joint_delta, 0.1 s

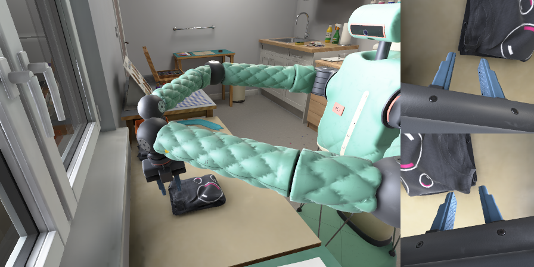R joints 97 21 -95 75 109 -85 -37, 895 16 105, -13 18 -98, 99 1 -13, 36. L joints 96 34 -94 79 107 -89 -46, 900 151 106, -13 -17 -98, -99 3 13, 36. Torso joints 441. Base. Camera 936 738 577, -20 -87 -45, -97 24 -4

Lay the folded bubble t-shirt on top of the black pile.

R517530497585453540559500 L509538506582463541547500 B500500500
